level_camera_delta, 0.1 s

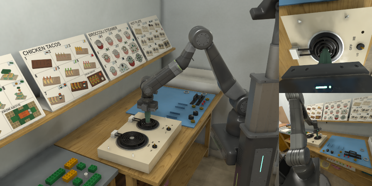R 22 739 1333, 0 100 0, 88 1 -47, 0. Base. Camera 830, -1 39 92, 100 3 0

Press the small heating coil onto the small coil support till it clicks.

R503496505500500499501 B500500500
